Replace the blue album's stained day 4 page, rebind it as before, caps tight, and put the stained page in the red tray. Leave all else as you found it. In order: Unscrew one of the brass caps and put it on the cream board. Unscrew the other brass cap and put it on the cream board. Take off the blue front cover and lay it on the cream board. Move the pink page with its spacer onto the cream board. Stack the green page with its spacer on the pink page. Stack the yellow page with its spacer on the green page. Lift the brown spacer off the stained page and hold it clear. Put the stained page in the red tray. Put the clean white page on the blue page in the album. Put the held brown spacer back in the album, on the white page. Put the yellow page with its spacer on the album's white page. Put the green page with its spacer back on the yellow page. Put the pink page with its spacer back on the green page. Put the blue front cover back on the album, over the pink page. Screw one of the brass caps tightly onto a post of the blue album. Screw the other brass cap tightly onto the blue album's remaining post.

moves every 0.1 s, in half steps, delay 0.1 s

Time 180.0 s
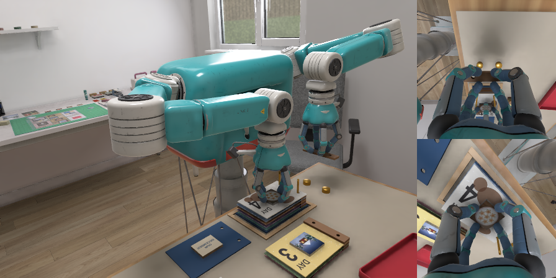C521 R530597410500600500581500559041t500473625i528500624m500528624r473500624e468537375 L567584439500600500599500488025t500519622i520500623m500481623r482500622e625521481

Rt500506497i493500497m500492496r506500497
hold
Ri494500498
Rt500505498m500494498
Rt500506498i493500498m500493498r507500498
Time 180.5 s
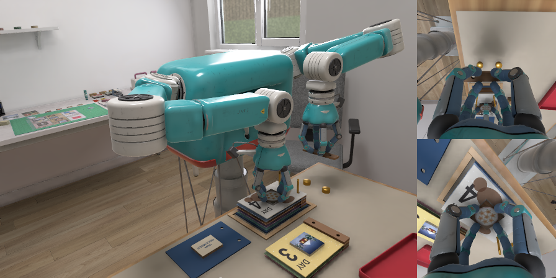C521 R530597410500600500581500559038t500474623i526500623m500526622r474500622e468537375 L567584439500600500599500488025t500519622i520500623m500481623r482500622e625521481

R501498502t500505498i493500498m500492498r507500498
R501496502t500505498i491500497m500491497r508500497
Rm500490497r509500497
R500496500
R497494499
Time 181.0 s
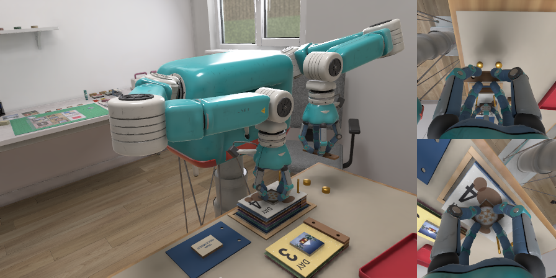C521 R530597410500600500581500559034t500478622i525500622m500525622r475500622e468537375 L567584439500600500599500488025t500519622i520500623m500481623r482500622e625521481

hold
R496496502
hold
R497496504
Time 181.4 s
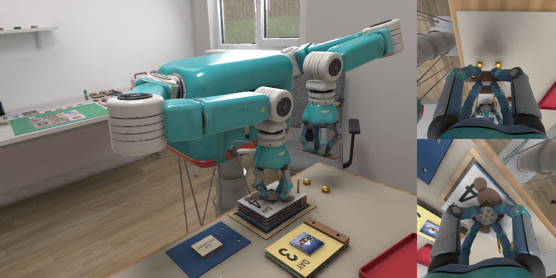C521 R530596410500600500581500559034t500478622i525500622m500525622r475500622e468537375 L567584439500600500599500488025t500519622i520500623m500481623r482500622e625521481

R500496504
R501494502
R500494500
R500488500
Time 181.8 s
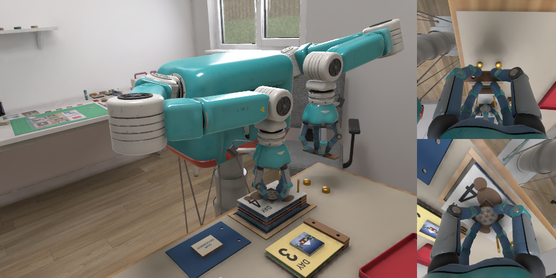C521 R530596410500600500581500559034t500478622i525500622m500525622r475500622e468537375 L567584439500600500599500488025t500519622i520500623m500481623r482500622e625521481

R498480501
R498472501
R498470501
R499474503
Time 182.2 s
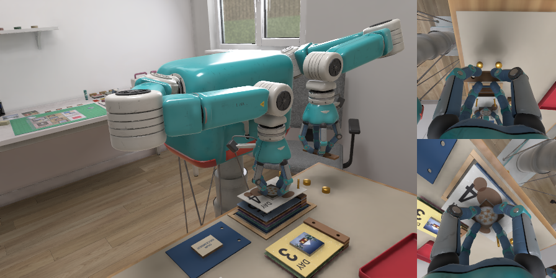C521 R530592410500600500581500559034t500478622i525500622m500525622r475500622e468535375 L567584439500600500599500488025t500519622i520500623m500481623r482500622e625521481

R501478502
R500484500
hold
hold
